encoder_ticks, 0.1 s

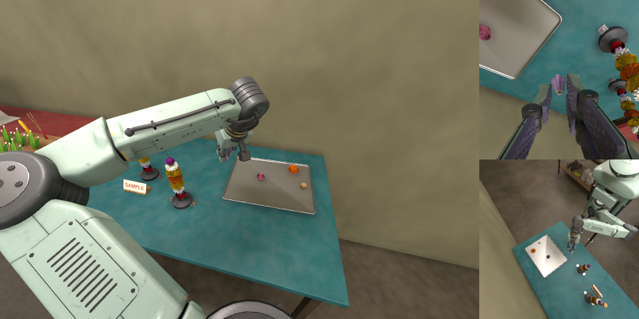R joints -72 110 71 120 -87 -96 -83, 695 119 245, 38 31 -87, -56 83 5, 17. Torso joints 618. Base. Head 8 39. Camera 241 11 598, 77 10 -63, 13 -99 0
1228,3296,2854,3418,1057,959,1099,17,618,0,0,2048,2135,2495

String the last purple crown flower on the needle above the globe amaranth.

1152,3276,2806,3397,1048,966,1212,16,618,0,0,2048,2136,2494
